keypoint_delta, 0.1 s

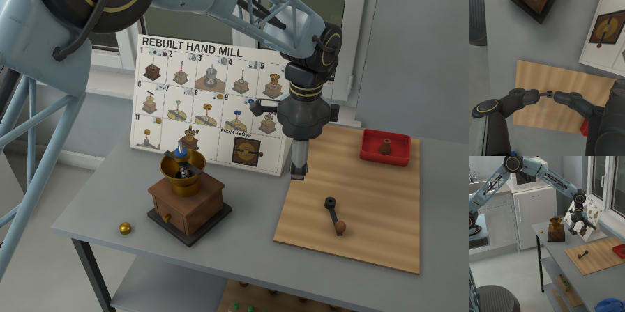R 117 625 682, 0 100 0, 16 0 99, 23, tips 0 -25 158, 30 123 159, 0 22 160, -30 125 157. Base. Camera 769, -2 66 75, 100 3 0

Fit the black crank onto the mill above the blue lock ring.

R543532501506500496497500506t500500500i500503497m500499500r500500500
